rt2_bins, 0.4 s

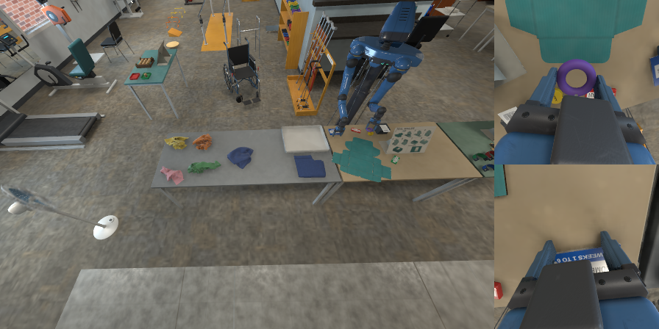R 504 92 15, 6 7 -100, 70 -71 0, 80. L 348 341 166, 22 10 -97, 17 -98 -6, 65. Base. Camera 2254 317 1589, -37 -40 -84, -69 72 -4

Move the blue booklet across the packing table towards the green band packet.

0 97 98 128 128 128 128 38 128 128 128 128 128 128 104 128 128 128
